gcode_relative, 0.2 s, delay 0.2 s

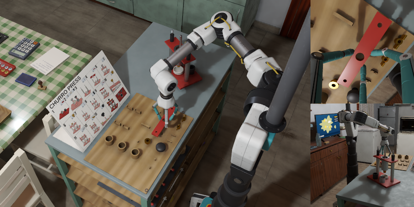R 441 -129 47, 0 0 -100, -100 -1 0, 40, tips 0 -28 200, 22 15 198, -21 15 198. Base. Camera -22 767 1461, 31 -54 -78, -87 -50 0

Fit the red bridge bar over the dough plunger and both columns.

G91 G1 X19.2 Y-31.3 Z27.6 A0.0 B0.0 C5.4 S25.2
